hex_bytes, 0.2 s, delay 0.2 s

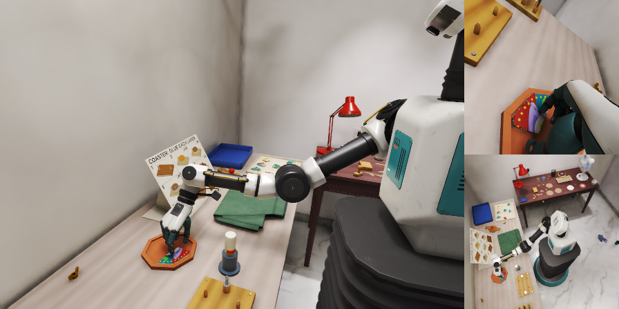R -152 554 659, 0 100 -1, -52 0 -85, 28, tips 15 17 124, 15 77 125, 6 44 74, -9 40 66, -21 39 60. Base. Camera 588, 1 34 94, 100 -4 0

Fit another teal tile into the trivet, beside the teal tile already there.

79A7AC801800800800B40800800800800800800800800800800800800800800800800800800
